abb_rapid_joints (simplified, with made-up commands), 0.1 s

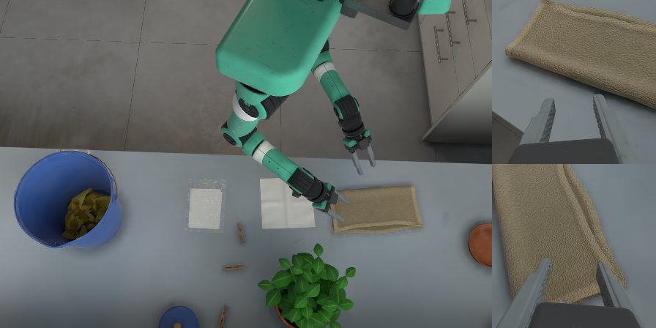R joints 12 -20 109 21 -52 -26, 315 -196 65, 65 15 -75, 15 -99 -7, 49. L joints -40 -6 99 -11 -52 12, 328 -24 73, 60 -30 -74, -51 -86 -7, 41. Torso joints 225. Base. Camera 199 -688 1491, -16 32 -93, 89 46 1
T_ROB_R: MoveAbsJ [12.0,-20.3,109.0,21.2,-51.7,-26.5], v10, fine, tool0;
T_ROB_R: g_MoveTo 49.5;
T_ROB_L: MoveAbsJ [-39.7,-6.2,98.9,-11.5,-51.9,11.6], v10, fine, tool0;
T_ROB_L: g_MoveTo 41.1;
Set_torso [224.5];
Set_base [0.0,0.0,0.0];

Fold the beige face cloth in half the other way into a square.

T_ROB_R: MoveAbsJ [21.4,-23.8,111.1,25.5,-51.7,-31.9], v400, fine, tool0;
T_ROB_L: MoveAbsJ [-51.1,-6.5,98.8,-12.8,-52.0,12.6], v500, fine, tool0;
T_ROB_L: g_MoveTo 44.1;
